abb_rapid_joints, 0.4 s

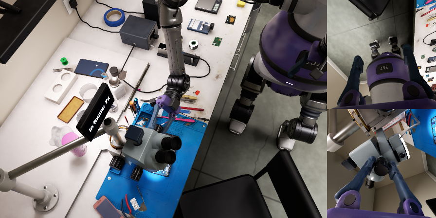R joints -66 127 15 100 -43 -61 -65, 619 -442 189, 100 0 0, 0 70 -71, 31. L joints 121 7 -90 91 -59 93 -95, 375 -37 381, 0 0 -100, 0 -100 0, 100. Torso joints 211. Camera 940 -211 1082, -40 -24 -88, -39 92 -7
T_ROB_R: MoveAbsJ [-66.4,126.9,15.5,99.8,-43.1,-61.3,-64.9], vmax, fine, tool0;
T_ROB_R: g_MoveTo 30.8;
T_ROB_L: MoveAbsJ [121.4,6.9,-89.6,91.1,-58.7,93.4,-94.7], vmax, fine, tool0;
T_ROB_L: g_MoveTo 100.0;
Set_torso [211.4];

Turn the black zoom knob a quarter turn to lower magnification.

T_ROB_R: MoveAbsJ [-66.3,126.9,15.7,100.1,-42.3,-61.4,-64.9], vmax, fine, tool0;
T_ROB_R: g_MoveTo 45.7;
